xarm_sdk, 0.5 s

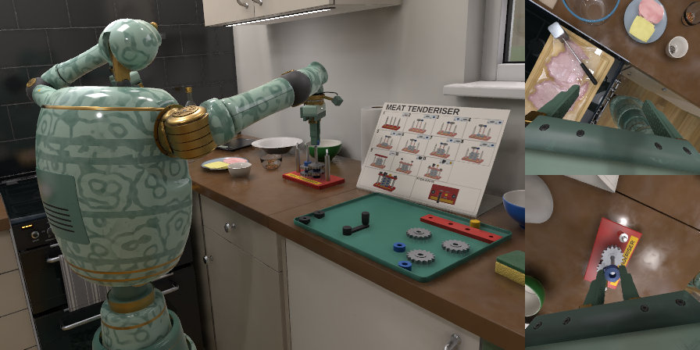R 634 -211 146, 0 0 -100, -96 -28 0, 24. L 336 330 284, 29 0 -96, 0 -100 0, 110. Base. Camera -595 -989 446, 74 61 -27, 62 -78 -6
right.set_servo_cartesian([633.7, -211.3, 145.9, 179.8, 0.1, -73.7])
right.set_gripper_position(187)
left.set_servo_cartesian([336.0, 330.2, 284.0, 179.9, -17.1, 0.0])
left.set_gripper_position(850)
base.move(0.0, 0.0, 0.0)

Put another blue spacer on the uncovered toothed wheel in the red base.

right.set_servo_cartesian([633.9, -211.6, 96.8, 179.8, 0.1, -73.7])
right.set_gripper_position(150)
base.move(0.1, 0.1, 0.0)
